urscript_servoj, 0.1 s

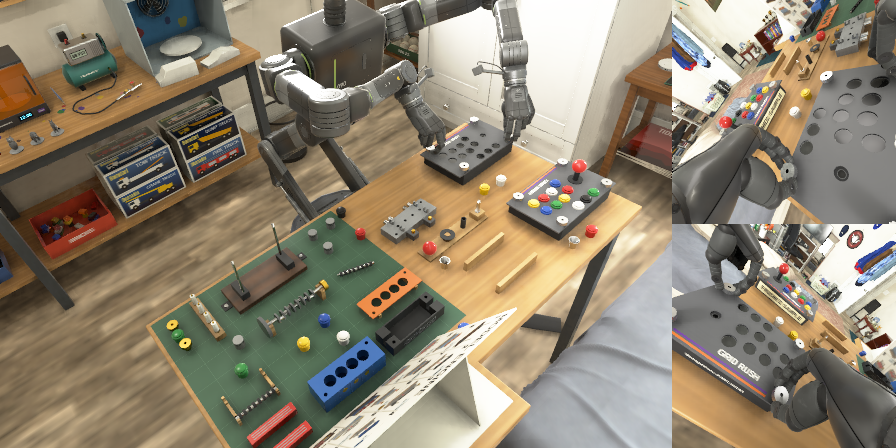R joints 107 15 -99 122 58 -90 108, 414 25 865, -1 1 -100, 100 3 -1, 17, tips 15 30 124, 24 62 125, 7 63 125, -10 42 56, -22 41 51. L joints 121 56 -120 105 93 -40 10, 539 218 866, 0 1 -100, -79 62 0, 17, tips 16 -29 124, 24 -61 126, 7 -61 126, -10 -43 56, -22 -41 51. Torso joints 194. Base. Camera 1193 -866 1735, -59 40 -70, 63 77 -10
servoj([1.8723, 0.2651, -1.7224, 2.1258, 1.0192, -1.5647, 1.8786]) # right
rq_move(210) # right
set_thumb([0.015, 0.030, 0.124]) # right
set_index([0.024, 0.062, 0.125]) # right
set_middle([0.007, 0.063, 0.125]) # right
set_ring([-0.010, 0.042, 0.056]) # right
set_little([-0.022, 0.041, 0.051]) # right
servoj([2.1108, 0.9728, -2.0976, 1.8288, 1.6198, -0.6916, 0.1727]) # left
rq_move(210) # left
set_thumb([0.016, -0.029, 0.124]) # left
set_index([0.024, -0.061, 0.126]) # left
set_middle([0.007, -0.061, 0.126]) # left
set_ring([-0.010, -0.043, 0.056]) # left
set_little([-0.022, -0.041, 0.051]) # left
set_torso([0.194])
set_base([0.000, 0.000, 0.0000])

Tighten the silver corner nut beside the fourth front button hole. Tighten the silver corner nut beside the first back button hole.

servoj([1.8685, 0.1535, -1.7136, 2.0300, 1.1240, -1.7597, 2.1641]) # right
rq_move(249) # right
set_thumb([0.016, 0.047, 0.119]) # right
set_index([0.023, 0.055, 0.123]) # right
set_middle([0.006, 0.056, 0.122]) # right
set_ring([-0.011, 0.043, 0.056]) # right
set_little([-0.021, 0.041, 0.051]) # right
servoj([1.8901, 0.9925, -1.8171, 1.6953, 1.8901, -0.8520, -0.4161]) # left
rq_move(250) # left
set_thumb([0.017, -0.045, 0.119]) # left
set_index([0.022, -0.048, 0.122]) # left
set_middle([0.006, -0.052, 0.122]) # left
set_little([-0.021, -0.041, 0.051]) # left
set_base([0.000, 0.000, 0.0007])
